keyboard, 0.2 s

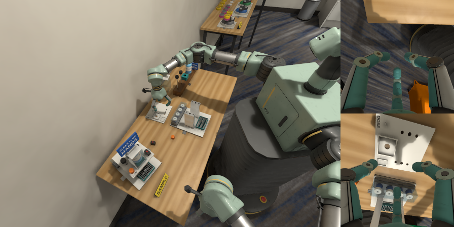R -116 778 677, 2 100 1, 65 -2 76, 72, tips 0 -52 147, 36 21 144, -34 20 142. L 100 744 97, 0 100 0, -9 0 100, 34, tips 0 25 147, 22 -12 147, -22 -13 147. Base. Camera 884, -6 79 61, 100 7 0

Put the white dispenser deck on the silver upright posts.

R> a14 f33 w2 q8 x18 thumb 0 6 -3 index -7 -4 -7 middle 7 -4 -4
